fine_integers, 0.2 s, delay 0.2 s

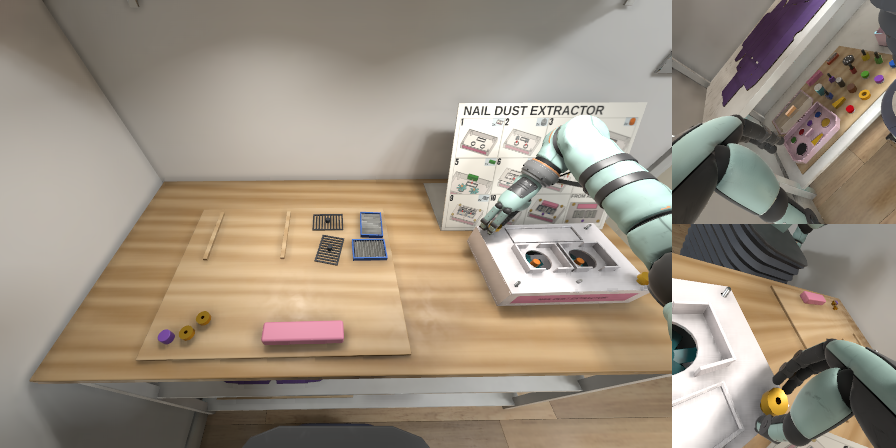R 545 -360 882, 0 1 -100, -44 90 1, 32, tips 13 17 104, 20 62 105, 5 62 105. L 70 331 469, 0 0 -100, -100 0 0, 81, tips 13 10 103, 18 -89 104, 3 -89 105. Base. Head 0 38. Camera 175 -1 1309, 66 0 -75, 0 -100 0
54510,-36023,88207,-7033,30601,180,3250,1253,1701,10442,2002,6199,10528,499,6224,10516,6966,33101,46938,22207,-22221,-66,8060,1271,1029,10332,1783,-8899,10428,339,-8948,10526,0,0,0,2,6621

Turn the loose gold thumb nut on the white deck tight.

54522,-36025,88177,-7011,30634,131,1809,1264,2441,10444,2002,5382,10530,497,5411,10518,7022,33132,46907,22212,-22221,-67,8060,1269,1025,10334,1784,-8896,10429,338,-8945,10527,-3,18,-2,-5,6620
